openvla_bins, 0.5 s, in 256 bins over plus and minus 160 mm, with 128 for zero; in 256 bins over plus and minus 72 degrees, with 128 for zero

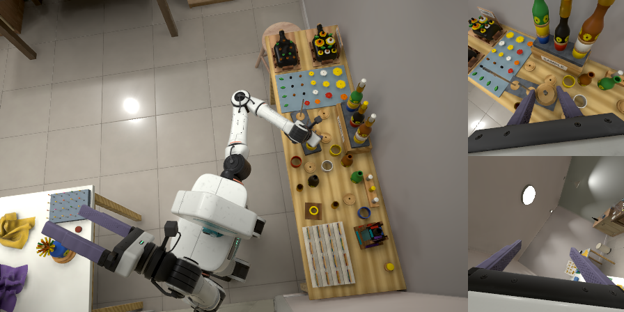R -334 129 706, -89 -45 0, 4 -8 100, 128. L 374 -104 1608, 46 -6 89, 69 66 -31, 55. Base. Camera 1694, -10 -33 -94

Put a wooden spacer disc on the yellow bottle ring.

128 128 128 128 128 128 255 135 150 191 128 128 128 91 128 128 128
